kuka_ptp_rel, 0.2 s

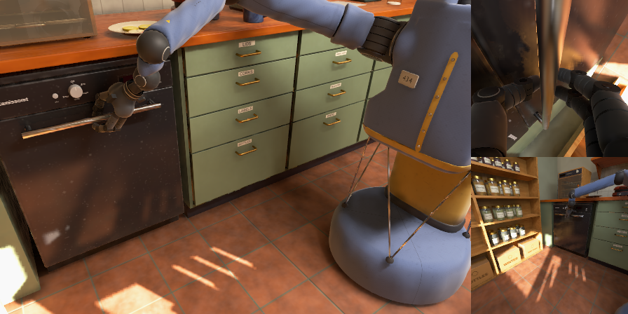R joints 115 42 -129 83 -70 -30 28, 994 -593 677, 48 -60 -64, 1 73 -68, 18, tips 0 -23 176, 15 18 178, -15 18 178. Torso joints 294. Camera 1193 523 1171, -47 -71 -52, -83 55 1

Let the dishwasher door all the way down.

GRIP(10.4)
SET_thumb({thumb_x 0.0, thumb_y 2.4, thumb_z 0.0})
SET_index({index_x 0.0, index_y -2.8, index_z 0.0})
SET_middle({middle_x 0.0, middle_y -2.8, middle_z 0.0})
